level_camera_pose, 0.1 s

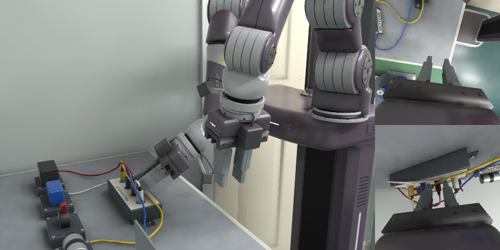R -117 359 788, -81 57 -17, 21 0 -98, 28. L 71 264 609, -10 98 19, 89 0 45, 28. Base. Camera 418, 0 27 96, 100 1 0
R471590447419557483521500402028 L518566402490598519589500545028 B500500500

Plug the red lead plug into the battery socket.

R474587448419557483521500402028
